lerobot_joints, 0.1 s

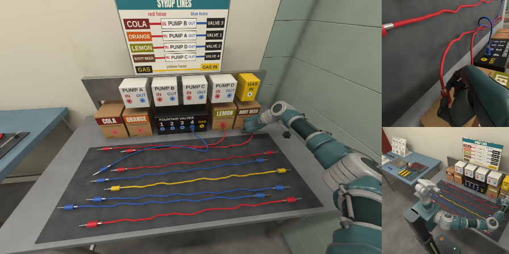R joints 65 53 -62 56 102 -61 -125, 684 -395 39, 65 -19 -74, -12 93 -34, 5, tips 17 32 106, 18 59 108, 7 45 62, -10 43 55, -22 42 50. Torso joints 597. Base. Head -6 41. Camera 136 -12 566, 75 -8 -66, -10 -99 0
{"j1.pos": 64.5, "j2.pos": 53.0, "j3.pos": -62.2, "j4.pos": 55.7, "j5.pos": 102.0, "j6.pos": -61.5, "j7.pos": -124.9, "grip.pos": 5, "thumb_x.pos": 17.1, "thumb_y.pos": 32.5, "thumb_z.pos": 106.3, "index_x.pos": 18.1, "index_y.pos": 59.2, "index_z.pos": 108.3, "middle_x.pos": 6.6, "middle_y.pos": 44.8, "middle_z.pos": 62.4, "ring_x.pos": -10.1, "ring_y.pos": 43.4, "ring_z.pos": 55.5, "little_x.pos": -22.0, "little_y.pos": 41.9, "little_z.pos": 50.5, "t1.pos": 597.2, "forward.pos": 0.0, "left.pos": 0.0, "turn_left.pos": 0.0, "pan.pos": -5.9, "tilt.pos": 41.0}

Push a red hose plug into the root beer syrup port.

{"j1.pos": 64.6, "j2.pos": 52.9, "j3.pos": -62.3, "j4.pos": 55.5, "j5.pos": 101.7, "j6.pos": -61.5, "j7.pos": -124.8, "grip.pos": 0, "thumb_x.pos": 18.6, "thumb_y.pos": 53.9, "thumb_z.pos": 95.0, "index_x.pos": 24.4, "index_y.pos": 35.7, "index_z.pos": 88.1, "middle_x.pos": 6.5, "middle_y.pos": 44.8, "middle_z.pos": 62.4, "ring_x.pos": -10.3, "ring_y.pos": 43.6, "ring_z.pos": 55.3, "little_x.pos": -21.6, "little_y.pos": 41.9, "little_z.pos": 50.4, "t1.pos": 597.2, "forward.pos": -0.1, "left.pos": 0.0, "turn_left.pos": 0.0, "pan.pos": -5.9, "tilt.pos": 41.1}
